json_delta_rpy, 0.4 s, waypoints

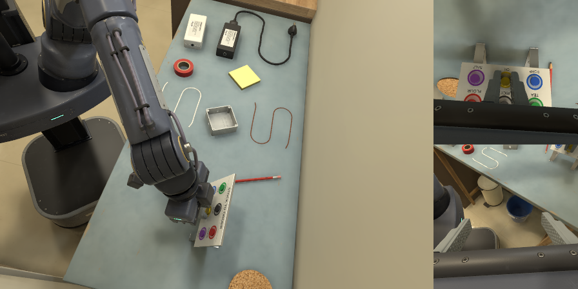R 377 -59 202, 0 77 -64, 100 -1 -1, 110. L 640 281 74, 24 27 -93, -74 68 1, 14. Camera 769 166 656, -38 33 -86, 50 86 11

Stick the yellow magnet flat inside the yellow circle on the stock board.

{"right": {"position": {"x": -0.1, "y": 0.1, "z": 0.0}}, "left": {"position": {"x": 0.5, "y": 0.2, "z": -0.3}, "rotation": {"roll": 0.0, "pitch": -0.1, "yaw": -0.1}, "grip": 0.27}}
